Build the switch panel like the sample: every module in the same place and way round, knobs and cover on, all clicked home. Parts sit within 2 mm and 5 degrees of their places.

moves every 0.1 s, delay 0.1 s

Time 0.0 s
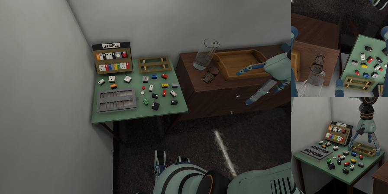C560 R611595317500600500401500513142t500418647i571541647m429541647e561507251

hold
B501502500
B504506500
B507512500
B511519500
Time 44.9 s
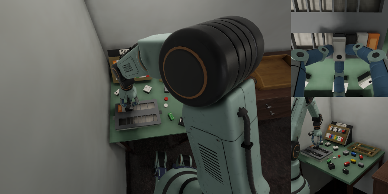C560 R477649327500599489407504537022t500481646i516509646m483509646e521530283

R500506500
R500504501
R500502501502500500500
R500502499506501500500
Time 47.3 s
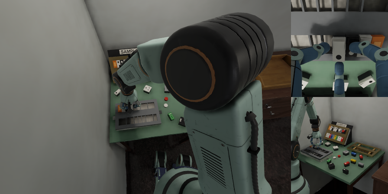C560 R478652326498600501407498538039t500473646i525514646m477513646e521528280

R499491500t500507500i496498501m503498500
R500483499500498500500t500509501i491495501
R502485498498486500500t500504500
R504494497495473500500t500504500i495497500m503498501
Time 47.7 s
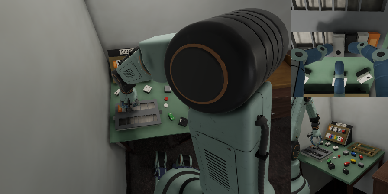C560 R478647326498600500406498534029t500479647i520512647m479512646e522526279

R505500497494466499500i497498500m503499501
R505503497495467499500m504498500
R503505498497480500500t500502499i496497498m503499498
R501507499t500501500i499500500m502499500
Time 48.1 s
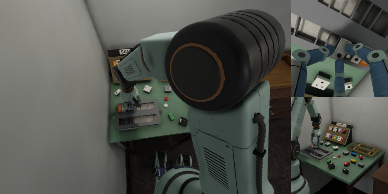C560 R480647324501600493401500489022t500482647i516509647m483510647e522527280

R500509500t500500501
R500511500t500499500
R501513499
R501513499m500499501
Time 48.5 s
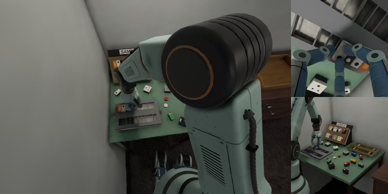C560 R480650324500600492401499487019t500482646i515508646m485509646e521529282

R501516499i501501501
R501517499
R501515499i501502501
hold
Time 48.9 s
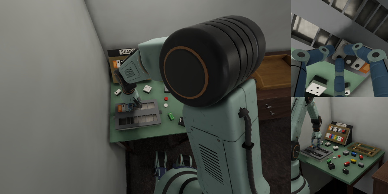C560 R479652325499600493401498487019t500482646i516507645m486508645e520530283

R502514498i501503502
Ri500504503m498501503
R502512498t500492500i507508503m490506503
R502505498t500480501i520516503m477513503
R502496498t500477501i529521502m469518502
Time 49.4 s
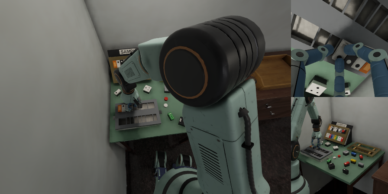C560 R479652325500600493401499487023t500477646i516509645m485509645e521530283

R502490501500499499500t500484500i531520501m467518501
R503488505500498499500i513507499m482510499
R507489512501496500500i499497499m500500499
R512492519501494500500i493494500m508495500
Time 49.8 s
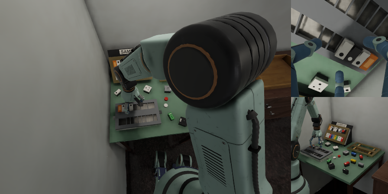C560 R481648326501600492401500485082t500458647i544527646m454527646e522528281

R516496525501491500500
R518499528502489500500m505497500
R519500530502489501500
R520501530502489501500i499499500
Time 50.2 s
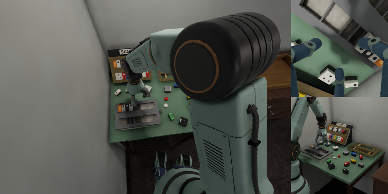C560 R488646337501600495404500471071t500457647i538522647m462522647e525529284

R520501529502489500500
R519500530502489500500
R519500530502490501500
R518502529502490501500
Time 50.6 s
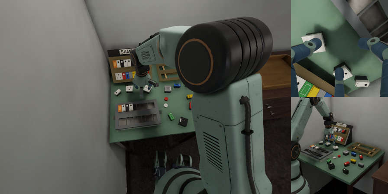C560 R498647351501600497411499454070t500457647i537522647m463521647e529534290

R516508524502491501500
R512514518502493501500
R507515511501496500500
R503512504
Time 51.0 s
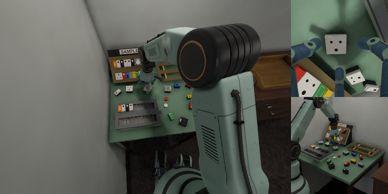C560 R503651359500600499417499445070t500457647i537521647m463521647e531537294

R501507501501500500500
hold
hold
hold
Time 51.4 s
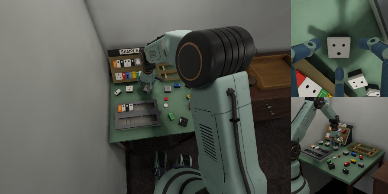C560 R503653360500600500417500445070t500457647i537521647m463521647e531539296

R500506500t500505500i496497500m504498500
R500511501
R500513501t500505500i496497500m504498500
R500511501t500505500i495498500m504498500
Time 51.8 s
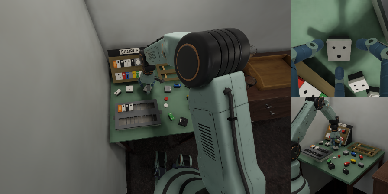C560 R503656360500600500417500445062t500462647i534519647m466520647e530541297

R501507500t500505500i495498500m504498500
Rt500505500i495498500m504497500
Rt500505500i496497500m504497500
Rt500501500i500499500m504497500
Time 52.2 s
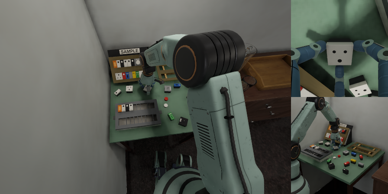C560 R503659360500600500417500445051t500467647i529517647m470517647e530542298

Rm504498500
Rt500499500m504498500
Rm504498500
Rm504498500
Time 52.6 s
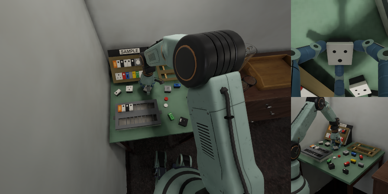C560 R503659360500600500417500445049t500467647i530517647m474515647e530542298

Rt500504499i495497499m504498499
Rt500511497i487493496m510494496
R500499500t500516494i481489492m516491492
R500491500t500516494i480488491m518490491
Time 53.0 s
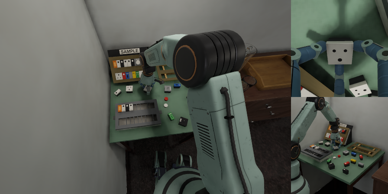C560 R503659360500600500417500445045t500468647i528517647m477513646e530542298

R499480499
R496470494500502500500
R492464487500506500500i482487492
R483469474499513499500
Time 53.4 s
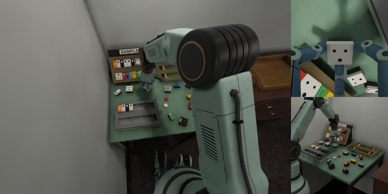C560 R502647358500600500414500448043t500469646i527517646m478513645e531535292

R474480461499519499500
R467490451499524499500
R465496446499527499500
R464499443499528499500
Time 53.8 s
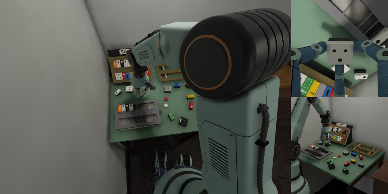C560 R489641338501600499402501479043t500469646i527517646m478513645e527526281

R463500443499529500500
R463500443498528500500
R465501447498527500500
R471506455498523500500
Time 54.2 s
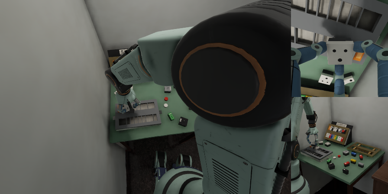C560 R473641314501600498402502521043t500469646i527517646m478513645e522522272

R477510465499518500500
R486512479499510500500
R494510490499505501500i482486492m516492493
R498506498
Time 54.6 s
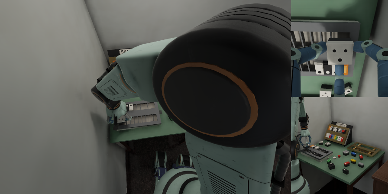C560 R466646303501600497408502538043t500469646i528516646m478513645e517523270

hold
R500500500
hold
R500500500
R500502500
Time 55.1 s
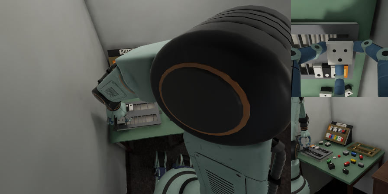C560 R466646303500600497408501538043t500469646i528516646m478513645e517523271

R500504500
R501506500500501500500
R501506500
R501505499
